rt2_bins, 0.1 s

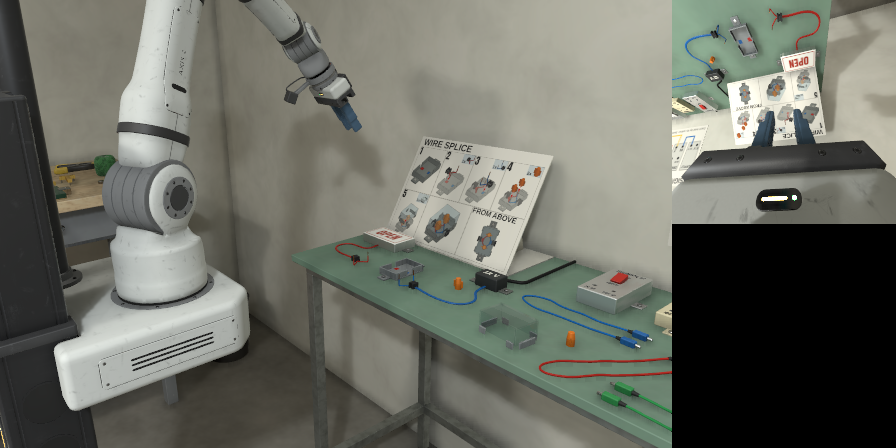R 612 180 346, 54 -8 -84, 14 99 0, 26. Base. Camera -229 -873 534, 57 76 -31, 80 -60 -3

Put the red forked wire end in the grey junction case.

0 128 128 121 128 128 128 194 128 128 128
